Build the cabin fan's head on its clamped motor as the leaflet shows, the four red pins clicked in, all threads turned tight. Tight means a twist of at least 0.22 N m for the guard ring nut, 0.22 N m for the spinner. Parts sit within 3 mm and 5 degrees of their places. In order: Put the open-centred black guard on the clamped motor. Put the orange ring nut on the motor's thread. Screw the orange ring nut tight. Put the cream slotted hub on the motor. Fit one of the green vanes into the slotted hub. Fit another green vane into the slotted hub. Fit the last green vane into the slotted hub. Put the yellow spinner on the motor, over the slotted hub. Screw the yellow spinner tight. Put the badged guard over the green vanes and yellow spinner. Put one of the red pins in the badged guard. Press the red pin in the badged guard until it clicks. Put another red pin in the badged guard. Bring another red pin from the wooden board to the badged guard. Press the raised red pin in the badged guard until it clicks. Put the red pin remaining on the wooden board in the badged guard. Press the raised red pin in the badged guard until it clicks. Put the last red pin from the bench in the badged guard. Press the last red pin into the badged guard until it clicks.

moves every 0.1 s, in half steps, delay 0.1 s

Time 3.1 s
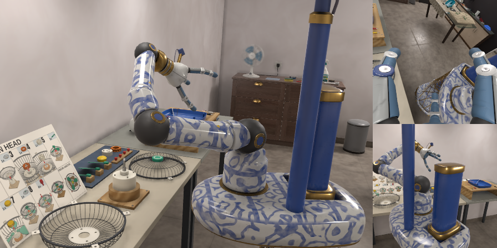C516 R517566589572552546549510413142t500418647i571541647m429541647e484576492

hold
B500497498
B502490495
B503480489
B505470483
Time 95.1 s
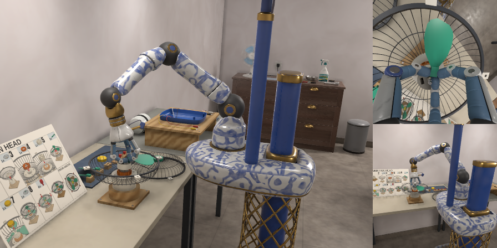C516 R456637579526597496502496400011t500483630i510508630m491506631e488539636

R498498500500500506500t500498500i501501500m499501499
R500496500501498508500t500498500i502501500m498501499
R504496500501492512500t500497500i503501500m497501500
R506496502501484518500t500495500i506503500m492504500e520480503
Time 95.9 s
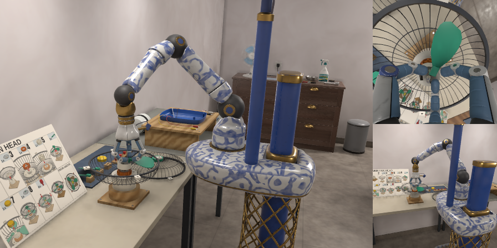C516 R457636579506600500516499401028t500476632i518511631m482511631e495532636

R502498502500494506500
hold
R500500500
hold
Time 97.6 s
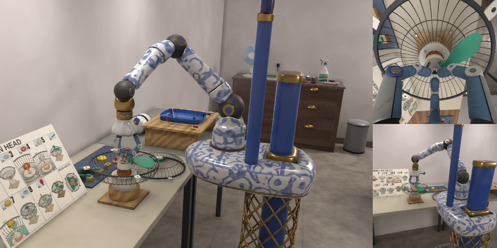C516 R452632580500600500564500423015t500483631i513507631m487507631e494533639

R498516500t500499501
R500514500m498501501
R500510500i501501500
hold
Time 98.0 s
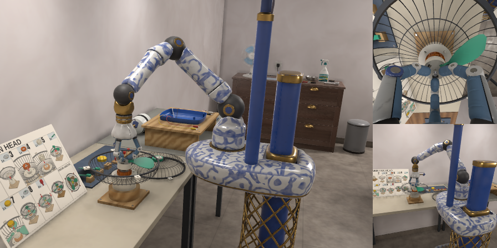C516 R451636580501600500565500424019t500482633i515509633m485509633e492535639

hold
Ri501500500
hold
hold
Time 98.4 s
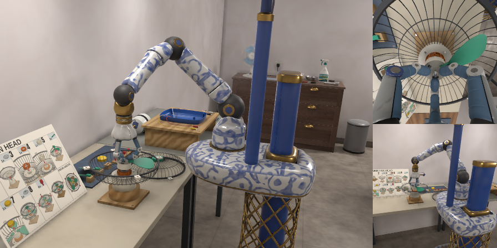C516 R451636580500600500565500424020t500482633i515509632m485509632e492535639

R500480500
R500462502498502502500t500497500i502501500m497502500
R491456515495518508500t500495500i504503500m495503500
R480460529491538515500
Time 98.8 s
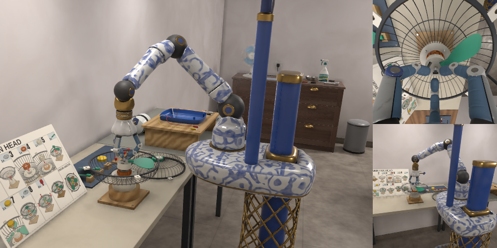C516 R451631580499600499564500423022t500481633i516509632m483510632e494533639

R473472540487562519500
R469484544481584521500e555456508
R469490546477592522500e556460500
R469494546473594522500e553462488
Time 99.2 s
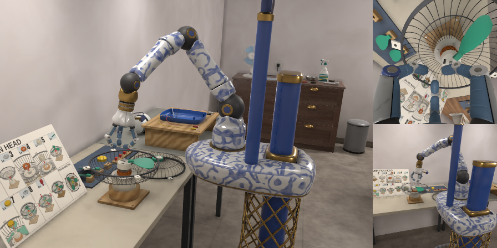C516 R445626589482598493518496402030t500477633i519512632m480512633e505524642

R471498544469594520500e549468479
R471500542465592518500
R469502544463592515500
R467504544461592511500
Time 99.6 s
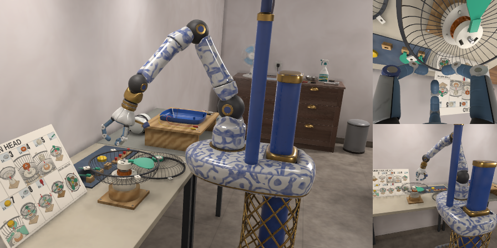C516 R438625598462592490454472416030t500477633i520512632m480512633e515517638

R467508546460594503500
R465508547462594495500
R463512545463594487500
R465514545466592478500
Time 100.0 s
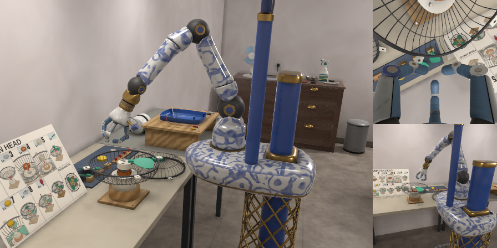C516 R430627608456590493414456475030t500477633i520512632m480512633e515517634

R467518542470592472500
R467520540474592470500
R469524538476594472500
R468528536478596477500
